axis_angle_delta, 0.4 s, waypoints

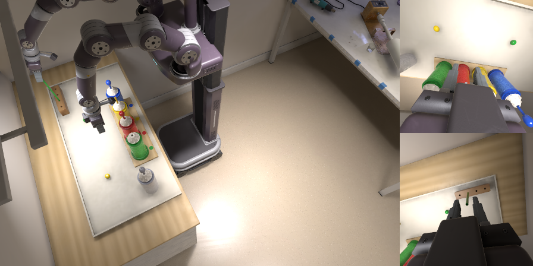R 659 -245 1064, 26 -2 -96, -9 -100 0, 31. L 484 144 1035, 9 -2 -100, -1 -100 2, 38. Base. Camera 362 883 2101, -22 -42 -88, -89 46 0

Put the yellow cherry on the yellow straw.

right position: 0.0 0.0 0.0
left position: 6.1 10.6 -9.1; rotation: 0.10 -0.34 0.93 10.2
